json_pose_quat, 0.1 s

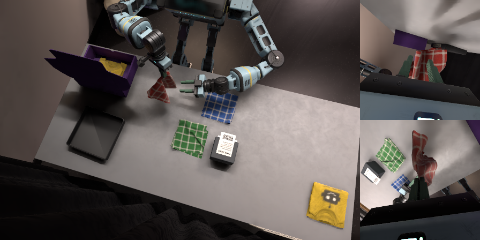R 585 -26 1073, 17 14 -97, -49 -84 -21, 2. L 552 53 910, 13 -95 -28, 99 15 -2, 38. Base. Camera 1095 240 2142, -28 -12 -95, -27 96 -4
{"right": {"position": [0.585, -0.026, 1.073], "rotation": [0.092, -0.958, 0.264, -0.066], "gripper": 0.002}, "left": {"position": [0.552, 0.053, 0.910], "rotation": [0.448, 0.517, 0.611, -0.399], "gripper": 0.038}, "base": [0.000, 0.000, 0.000]}

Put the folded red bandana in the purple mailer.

{"right": {"position": [0.584, -0.026, 1.074], "gripper": 0.000}, "left": {"position": [0.553, 0.049, 0.909], "rotation": [0.451, 0.519, 0.604, -0.403]}}
